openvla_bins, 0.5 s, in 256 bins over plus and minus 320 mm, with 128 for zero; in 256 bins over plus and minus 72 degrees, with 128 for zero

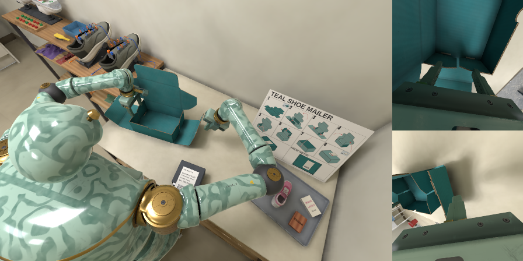R 52 -14 862, -41 34 84, 85 47 23, 0. L -317 -116 934, 0 52 85, -36 80 -49, 72. Base. Camera 840, 1 -52 -85

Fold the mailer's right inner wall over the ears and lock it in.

127 130 132 128 128 128 0 128 128 128 128 128 128 167 128 128 128
